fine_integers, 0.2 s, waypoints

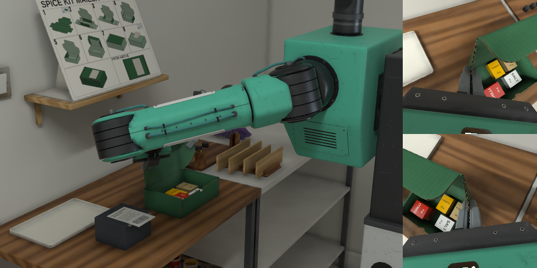R 620 -150 975, 49 42 -76, 61 -79 -5, 2. L 617 94 975, 51 -43 -75, -60 -80 5, 2. Base. Camera -468 1474 1652, 51 -80 -31, -84 -54 1
62045,-14966,97503,-25858,-8475,-9254,216,61746,9355,97538,25779,-8301,9536,216,0,0,0

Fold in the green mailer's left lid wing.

61427,-13589,97420,-28079,-4583,-9906,51,61247,8070,97525,27938,-4178,10258,20,1,3,3
